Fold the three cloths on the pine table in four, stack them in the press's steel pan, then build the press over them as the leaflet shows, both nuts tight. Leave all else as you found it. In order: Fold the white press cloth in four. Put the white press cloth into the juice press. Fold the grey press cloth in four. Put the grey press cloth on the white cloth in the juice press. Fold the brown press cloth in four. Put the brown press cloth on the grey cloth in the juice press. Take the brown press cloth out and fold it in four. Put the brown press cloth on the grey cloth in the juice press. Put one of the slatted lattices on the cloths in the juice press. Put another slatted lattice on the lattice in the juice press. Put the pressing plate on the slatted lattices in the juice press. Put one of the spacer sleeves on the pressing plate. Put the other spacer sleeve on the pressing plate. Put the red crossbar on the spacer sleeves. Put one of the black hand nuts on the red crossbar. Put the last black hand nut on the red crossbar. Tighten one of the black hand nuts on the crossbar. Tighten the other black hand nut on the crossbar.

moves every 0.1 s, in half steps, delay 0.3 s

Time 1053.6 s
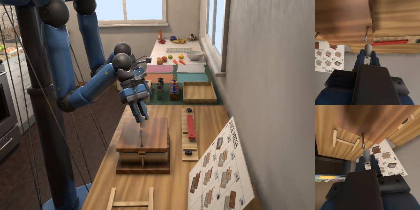C523 R482619489532587462576500565020e399613530 L484619551546587481538500593020e417609617

hold
hold
hold
hold
hold
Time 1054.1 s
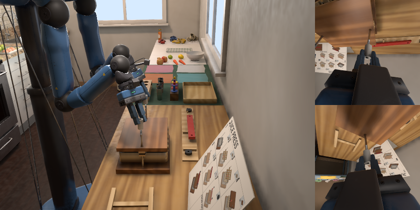C523 R481620488532587462576500565020e398613530 L483620550546587480540500592020e417610618

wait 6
R500502500 L501502499
R501504501 L501504499
R501504501 L501504499
R500504500 L500504500
R500502500
hold
hold
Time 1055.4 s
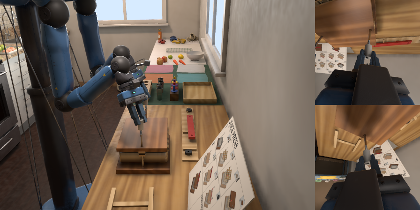C523 R481621488532587462576500565020e397613530 L484621550546587480540500592020e417610618

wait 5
R500502500 L500502500
R500506500 L500506500
R499508501 L500508500
R499506501 L500508500
R500506500 L500506500
R500508500 L500506500
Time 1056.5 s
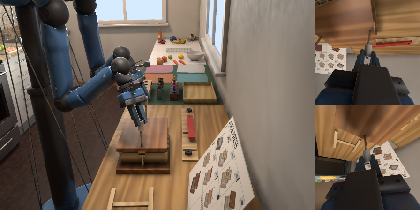C523 R481622488532587462576500565020e397613530 L484622550546587480540500592020e417610618

R500508500 L500506500
R500506500 L500506500
hold
hold
hold
